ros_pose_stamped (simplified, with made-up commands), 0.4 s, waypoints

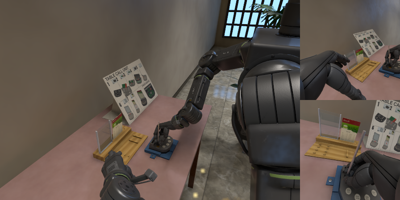R 405 -82 63, 12 42 -90, 96 -27 0, 6, tips 12 30 104, 20 49 105, 6 49 106, -8 36 47, -18 35 43. L 379 197 181, 9 -61 -78, -86 35 -36, 81, tips 13 10 103, 18 -89 104, 3 -89 105, -11 -90 102, -24 -88 86. Base. Camera 121 520 630, 43 -77 -47, -88 -48 0
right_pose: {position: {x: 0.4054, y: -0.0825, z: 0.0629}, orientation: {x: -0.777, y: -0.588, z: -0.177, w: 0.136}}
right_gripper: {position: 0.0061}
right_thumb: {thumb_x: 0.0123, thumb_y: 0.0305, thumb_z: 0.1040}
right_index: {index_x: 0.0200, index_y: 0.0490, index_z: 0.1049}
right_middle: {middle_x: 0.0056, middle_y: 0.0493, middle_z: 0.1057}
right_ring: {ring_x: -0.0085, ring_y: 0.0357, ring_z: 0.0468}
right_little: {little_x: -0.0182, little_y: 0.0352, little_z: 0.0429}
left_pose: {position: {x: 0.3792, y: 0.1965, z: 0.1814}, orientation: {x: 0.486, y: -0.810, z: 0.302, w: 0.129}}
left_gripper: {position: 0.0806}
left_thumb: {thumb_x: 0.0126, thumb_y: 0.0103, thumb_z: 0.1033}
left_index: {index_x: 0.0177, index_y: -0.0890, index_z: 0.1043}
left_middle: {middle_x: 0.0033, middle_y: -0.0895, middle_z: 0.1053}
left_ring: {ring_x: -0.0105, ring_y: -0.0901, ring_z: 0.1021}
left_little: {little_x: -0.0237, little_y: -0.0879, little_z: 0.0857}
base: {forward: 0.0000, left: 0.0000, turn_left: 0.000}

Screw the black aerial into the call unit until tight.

right_pose: {position: {x: 0.4059, y: -0.0827, z: 0.0633}, orientation: {x: -0.776, y: -0.589, z: -0.177, w: 0.138}}
right_gripper: {position: 0.0077}
right_thumb: {thumb_x: 0.0126, thumb_y: 0.0295, thumb_z: 0.1040}
right_index: {index_x: 0.0205, index_y: 0.0502, index_z: 0.1053}
right_middle: {middle_x: 0.0047, middle_y: 0.0505, middle_z: 0.1058}
right_ring: {ring_x: -0.0080, ring_y: 0.0344, ring_z: 0.0476}
right_little: {little_x: -0.0173, little_y: 0.0335, little_z: 0.0443}
left_pose: {position: {x: 0.3791, y: 0.1964, z: 0.1814}, orientation: {x: 0.486, y: -0.811, z: 0.298, w: 0.133}}
base: {forward: 0.0000, left: -0.0010, turn_left: 0.000}
